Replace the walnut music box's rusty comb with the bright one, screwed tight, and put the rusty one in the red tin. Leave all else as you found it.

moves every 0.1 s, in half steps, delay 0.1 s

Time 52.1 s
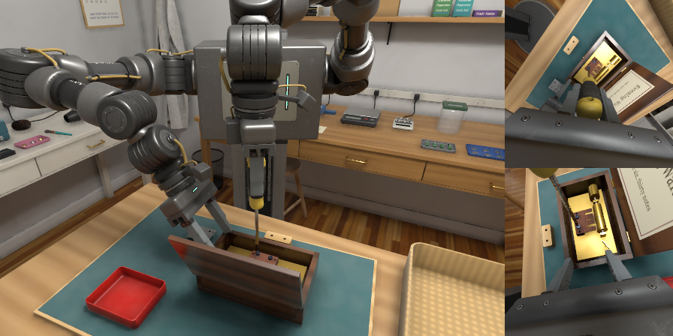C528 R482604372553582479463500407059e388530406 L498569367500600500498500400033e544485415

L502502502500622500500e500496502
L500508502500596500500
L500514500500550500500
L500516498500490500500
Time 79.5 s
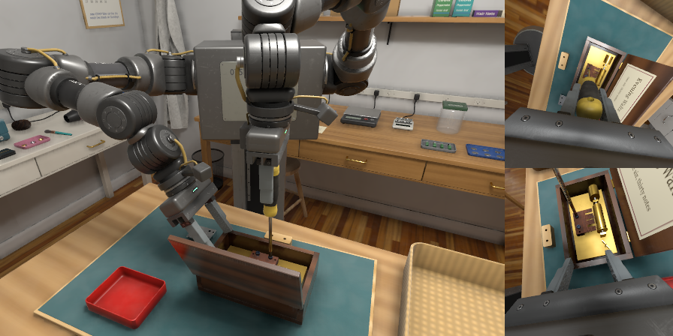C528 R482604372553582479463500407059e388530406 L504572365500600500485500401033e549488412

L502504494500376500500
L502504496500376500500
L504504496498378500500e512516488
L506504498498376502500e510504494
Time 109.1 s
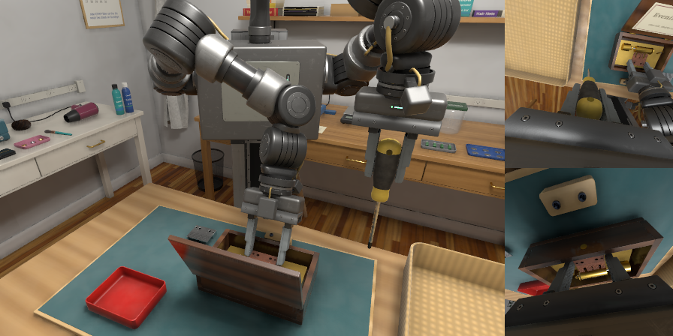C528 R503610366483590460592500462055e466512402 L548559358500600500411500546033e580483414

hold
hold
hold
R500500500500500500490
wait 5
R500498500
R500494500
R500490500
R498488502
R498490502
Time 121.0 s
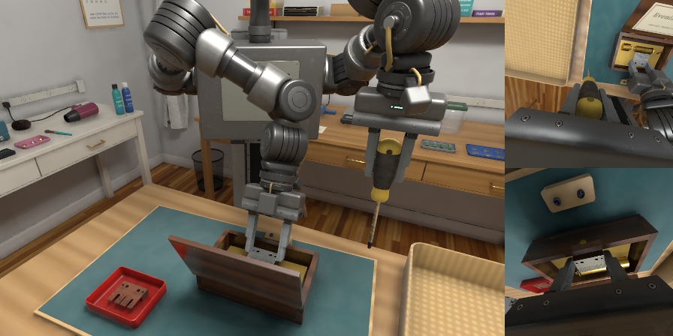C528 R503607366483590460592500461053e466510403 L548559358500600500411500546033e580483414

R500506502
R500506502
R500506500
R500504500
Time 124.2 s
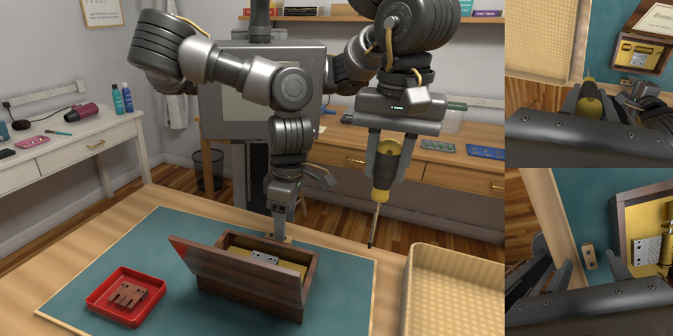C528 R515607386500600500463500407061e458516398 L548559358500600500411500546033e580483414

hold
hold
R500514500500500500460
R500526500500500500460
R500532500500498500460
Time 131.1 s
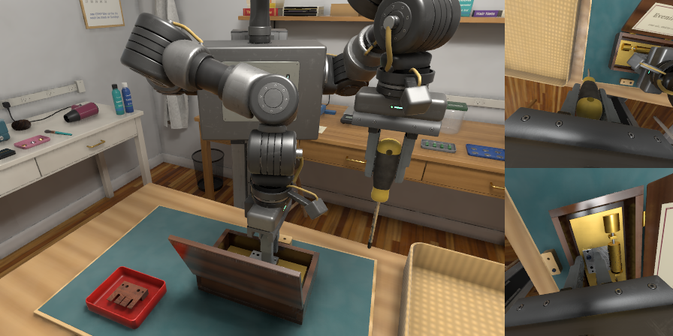C528 R506606365500600500463500407020e456517398 L548559358500600500411500546033e580483414

R504480570
R505492596500498500500
R505498600
R505512578
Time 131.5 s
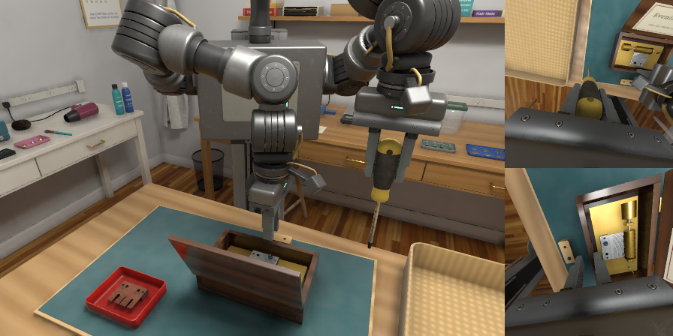C528 R507601375500600500463500407020e452512399 L548559358500600500411500546033e580483414

R504528548
R503532522e504518494
R502528506e506514496
R500516500e504506498
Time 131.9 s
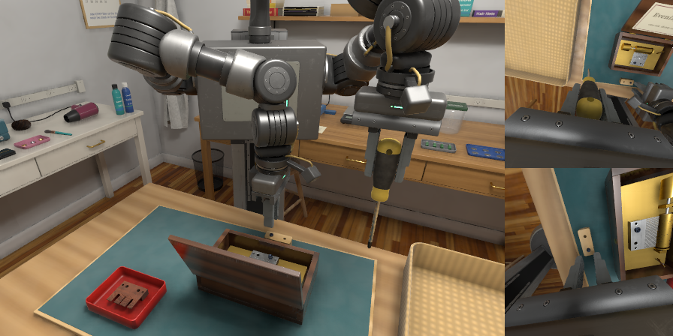C528 R508605389500600500463500407020e450514398 L548559358500600500411500546033e580483414

hold
hold
hold
hold
R500512500
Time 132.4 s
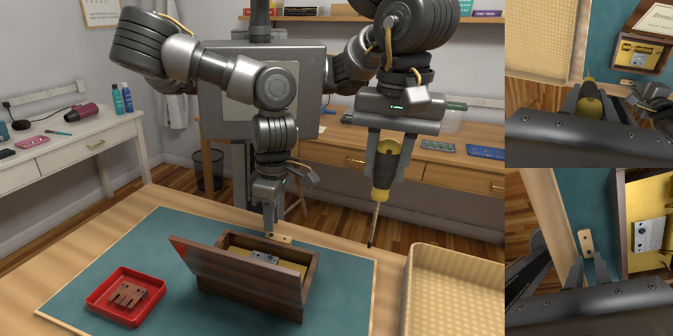C528 R508608389500600500464500407020e451515397 L548559358500600500411500546033e580483414

R500526500498498500500
R502530500
R502526498
R500516498
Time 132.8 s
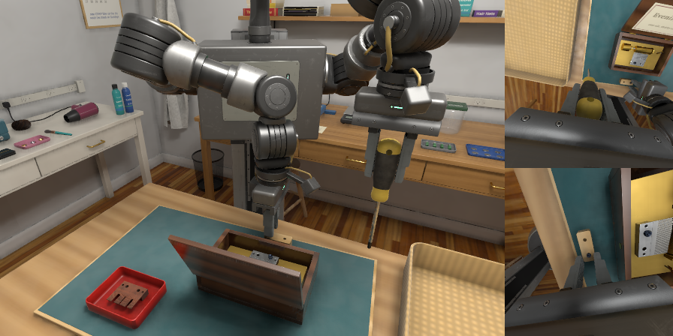C528 R508612389500600500464500407020e452518397 L548559358500600500411500546033e580483414

hold
hold
hold
hold
R500500500500500500480
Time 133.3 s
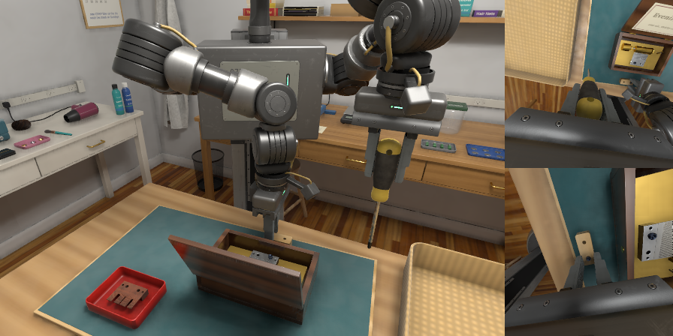C528 R508614389500600499464499407020e452519396 L548559358500600500411500546033e580483414

hold
hold
hold
hold
hold
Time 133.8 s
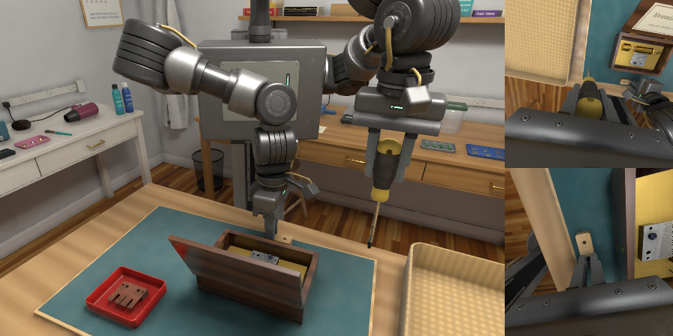C528 R508614389500600499464499407008e452519396 L548559358500600500411500546033e580483414

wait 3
R500494500
R500490500
R500490500
hold
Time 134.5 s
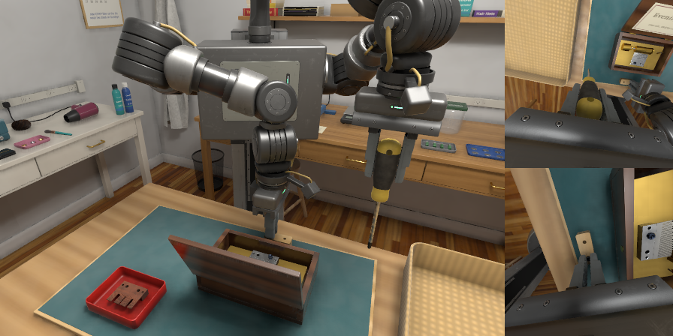C528 R508613389500600500464500407007e452519396 L548559358500600500411500546033e580483414

hold
hold
R500478500
R498452498
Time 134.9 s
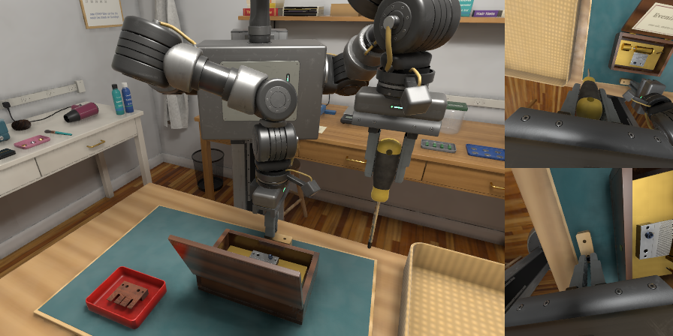C528 R508612389500600500464500407007e452518396 L548559358500600500411500546033e580483414

R494426486
R489418470
R478444437e488466512
R467480407500502500500e492490504
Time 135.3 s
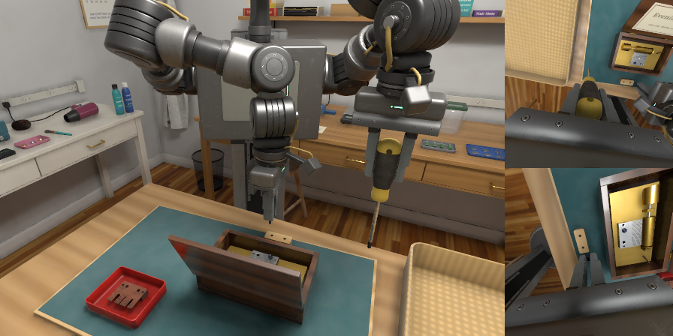C528 R506597384500600499465499407007e449510399 L548559358500600500411500546033e580483414

R469504411500504500500e498506498
R478514433
R489518466
R498516490
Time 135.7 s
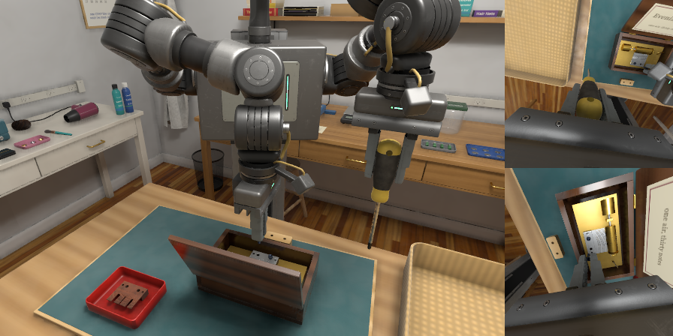C528 R500598368500600500463500407007e449510399 L548560358501600500411500546033e580483414

R500510502
hold
hold
hold
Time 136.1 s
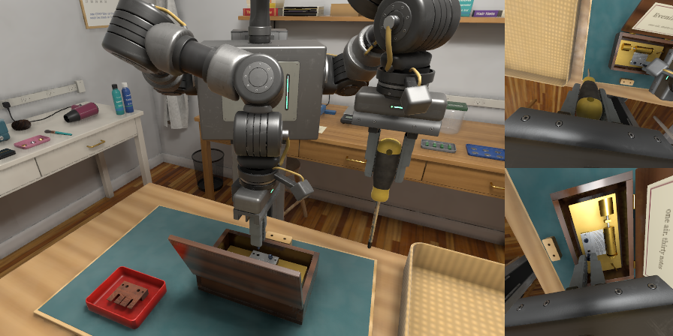C528 R500600368500600499463499407007e449511398 L548559358500600500411500546033e580483414

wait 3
R500500500
R500504500
R498510500
R498512502502502500500
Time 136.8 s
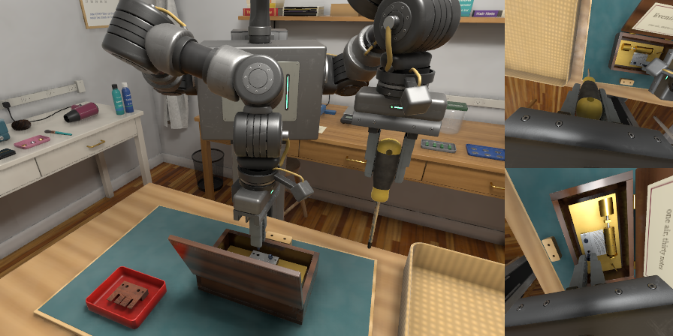C528 R500601367500600499463499407007e449512398 L548559358500600500411500546033e580483414

R498512502
R500512500
R500512500
R500510500
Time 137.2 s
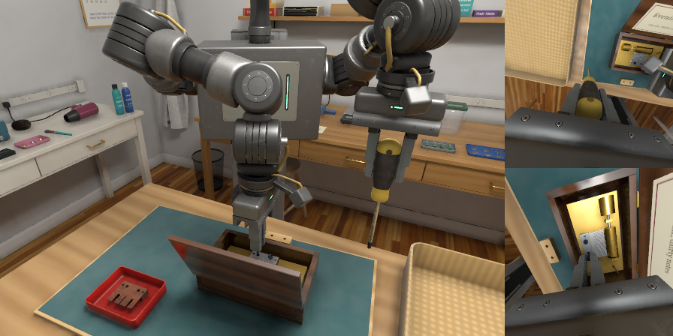C528 R500603367500600500462500408007e449513398 L548559358500600500411500546033e580483414

R500510500
R500512500
R500512502
R500510502
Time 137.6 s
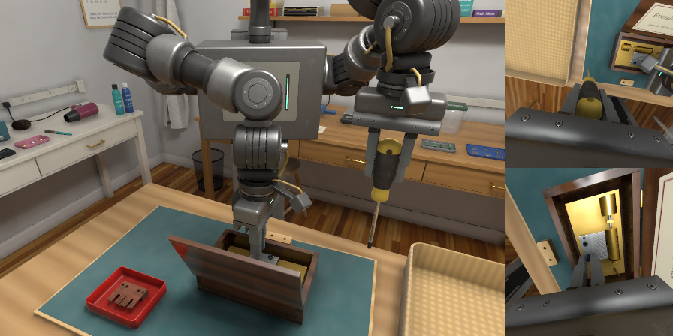C528 R500606367500600500462500408007e449515397 L548559358500600500411500546033e580483414

R500506500
hold
hold
R500500502500500500512
hold
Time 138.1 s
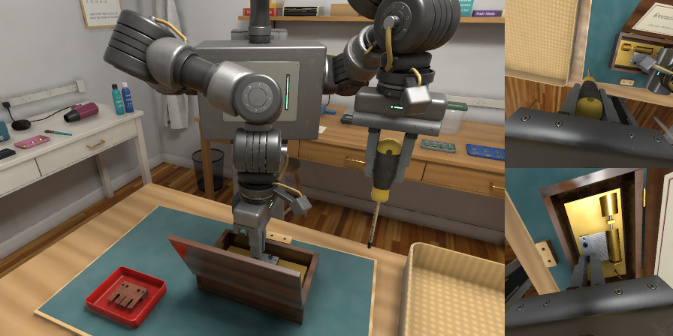C528 R500607367500600500462500407007e449516397 L548559358500600500411500546033e580483414

hold
hold
R500496500
R498480500
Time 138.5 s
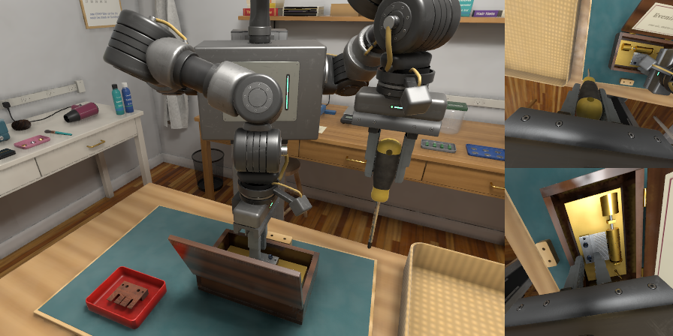C528 R500607368500600500462500408019e449516397 L548559358500600500411500546033e580483414

R494464500498500496500 L496500502
R472464505489500476500 L480502505
R446472510480500453500e308500503 L456504510
R426484515476500437500e261532520 L422508513500500500500
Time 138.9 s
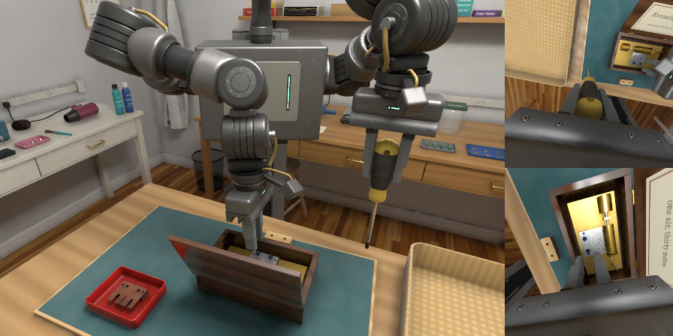C528 R497601368510599495462499407019e441513397 L547560359500600500411500545033e579483414

R423492519476500435500 L396510516
R439496516480500447500 L389512518
R462496511487500462500 L391514520e430508492
R486498506493500480500 L401516519
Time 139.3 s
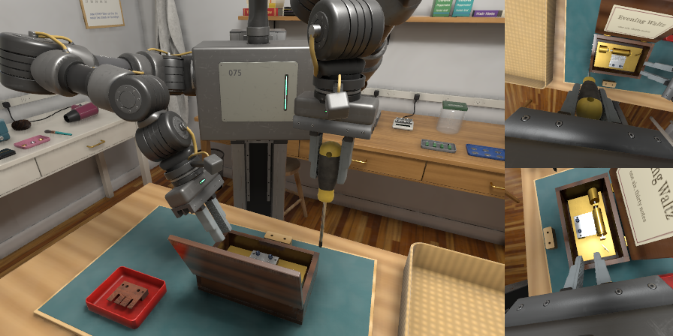C528 R484599371546587481462500407019e396523404 L528562362501600500411501546033e569485412

R498500502 L411512517500500502500
L428510512
L450506510500500502500
L474502505
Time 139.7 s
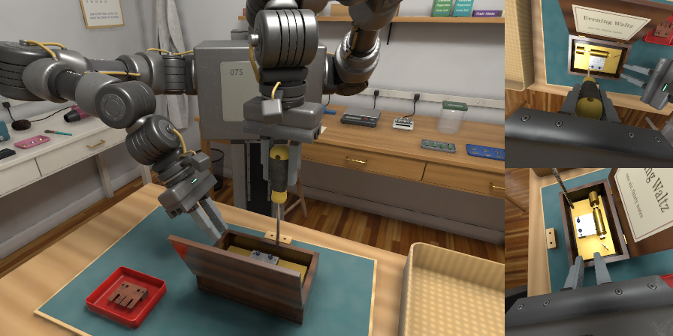C528 R482599372553582479462500407019e388527407 L508565366500600500411500545033e554488411

hold
hold
hold
hold
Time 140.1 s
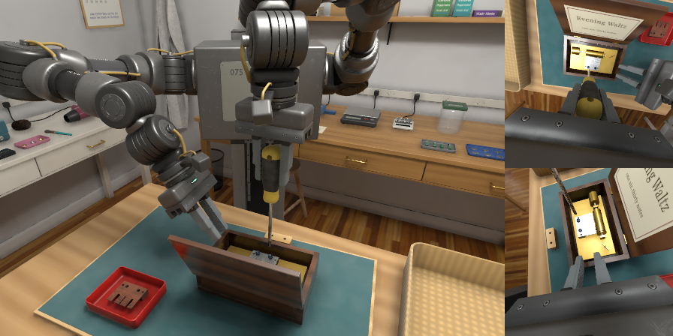C528 R482599372553582479462500407019e388527407 L506565366499600500411499546033e552488410

R496512500500500500540
R496526500
R496528500
R498522500
